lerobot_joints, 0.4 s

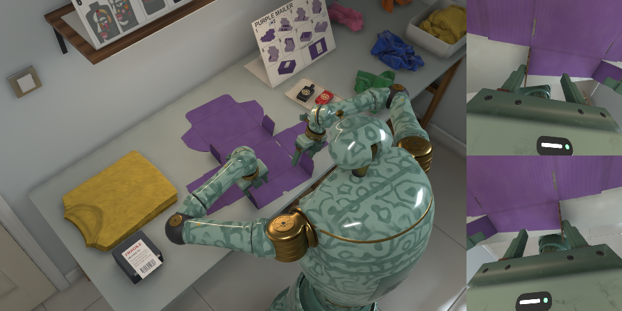R joints 86 44 -83 127 110 -93 109, 395 -99 82, -1 28 -96, 0 -96 -28, 70. L joints 79 46 -75 129 109 -99 111, 394 111 81, 1 -28 -96, 1 -96 28, 70. Torso joints 253. Base. Camera -279 664 1422, 50 -34 -80, -56 -83 0
{"right_j1.pos": 86.2, "right_j2.pos": 44.0, "right_j3.pos": -83.0, "right_j4.pos": 126.8, "right_j5.pos": 109.9, "right_j6.pos": -92.8, "right_j7.pos": 109.1, "right_grip.pos": 64, "left_j1.pos": 79.1, "left_j2.pos": 45.8, "left_j3.pos": -75.4, "left_j4.pos": 128.7, "left_j5.pos": 109.3, "left_j6.pos": -98.7, "left_j7.pos": 110.8, "left_grip.pos": 64, "t1.pos": 252.8, "forward.pos": 0.0, "left.pos": 0.0, "turn_left.pos": 0.0}

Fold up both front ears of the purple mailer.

{"right_j1.pos": 73.9, "right_j2.pos": 46.1, "right_j3.pos": -75.2, "right_j4.pos": 126.6, "right_j5.pos": 101.6, "right_j6.pos": -75.5, "right_j7.pos": 96.3, "right_grip.pos": 64, "left_j1.pos": 65.0, "left_j2.pos": 46.8, "left_j3.pos": -65.5, "left_j4.pos": 128.0, "left_j5.pos": 101.0, "left_j6.pos": -81.6, "left_j7.pos": 96.8, "left_grip.pos": 64, "t1.pos": 252.4, "forward.pos": 0.0, "left.pos": 0.0, "turn_left.pos": 0.0}
